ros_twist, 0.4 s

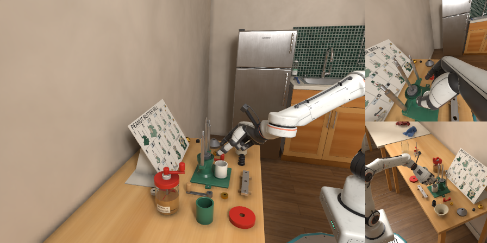R 637 91 148, 70 0 -71, 0 -100 0, 42, tips 21 24 178, 21 111 180, 9 61 105, -14 57 94, -30 55 84. Base. Camera 545 945 568, 28 -90 -34, -96 -29 -1

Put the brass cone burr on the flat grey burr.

twist: {linear: {x: 0.000, y: 0.000, z: 0.000}, angular: {x: 0.00, y: 0.00, z: 0.00}}
gripper: {position: 0.099}
thumb: {thumb_x: 0.000, thumb_y: -0.072, thumb_z: -0.010}
index: {index_x: 0.002, index_y: 0.063, index_z: -0.010}
middle: {middle_x: 0.000, middle_y: 0.000, middle_z: 0.000}
ring: {ring_x: 0.000, ring_y: 0.000, ring_z: 0.000}
little: {little_x: 0.000, little_y: 0.000, little_z: 0.000}
cmd_vel: {linear: {x: 0.000, y: 0.000}, angular: {z: 0.000}}
